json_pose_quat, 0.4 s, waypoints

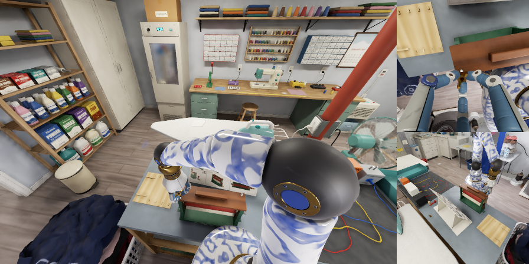R 281 280 1069, 1 -7 -100, -65 -76 4, 13, tips 0 -16 146, 11 7 146, -13 8 147. Base. Camera 25 163 1625, 77 11 -63, 14 -99 0
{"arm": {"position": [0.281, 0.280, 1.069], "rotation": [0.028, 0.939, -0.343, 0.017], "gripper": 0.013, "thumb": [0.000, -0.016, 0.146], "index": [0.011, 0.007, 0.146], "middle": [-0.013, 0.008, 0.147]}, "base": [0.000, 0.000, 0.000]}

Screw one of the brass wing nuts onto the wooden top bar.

{"arm": {"position": [0.281, 0.280, 1.052], "rotation": [0.028, 0.944, -0.328, 0.019], "gripper": 0.000, "thumb": [-0.001, -0.006, 0.142], "index": [0.006, 0.005, 0.144], "middle": [-0.001, -0.003, 0.139]}}
